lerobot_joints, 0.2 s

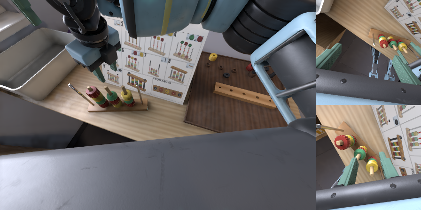R joints 132 -2 -85 85 -87 85 33, 468 133 945, 12 18 -98, 82 -58 -1, 46. L joints 151 47 -89 88 -67 115 -133, 498 295 1085, -9 0 -100, 0 -100 0, 110. Torso joints 321. Base. Head -6 63. Camera 204 -6 1201, 45 -4 -89, -10 -100 0
{"right_j1.pos": 132.5, "right_j2.pos": -2.5, "right_j3.pos": -84.6, "right_j4.pos": 84.7, "right_j5.pos": -87.2, "right_j6.pos": 85.4, "right_j7.pos": 33.4, "right_grip.pos": 42, "left_j1.pos": 150.6, "left_j2.pos": 47.1, "left_j3.pos": -88.9, "left_j4.pos": 88.4, "left_j5.pos": -66.7, "left_j6.pos": 115.1, "left_j7.pos": -133.2, "left_grip.pos": 100, "t1.pos": 320.9, "forward.pos": 0.0, "left.pos": 0.0, "turn_left.pos": 0.0, "pan.pos": -5.6, "tilt.pos": 62.9}

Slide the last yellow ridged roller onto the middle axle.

{"right_j1.pos": 132.9, "right_j2.pos": 1.5, "right_j3.pos": -83.9, "right_j4.pos": 90.9, "right_j5.pos": -86.8, "right_j6.pos": 85.7, "right_j7.pos": 36.8, "right_grip.pos": 42, "left_j1.pos": 150.7, "left_j2.pos": 47.0, "left_j3.pos": -88.9, "left_j4.pos": 88.4, "left_j5.pos": -66.7, "left_j6.pos": 115.1, "left_j7.pos": -133.1, "left_grip.pos": 100, "t1.pos": 321.0, "forward.pos": -0.1, "left.pos": 0.2, "turn_left.pos": 0.0, "pan.pos": -5.6, "tilt.pos": 62.9}
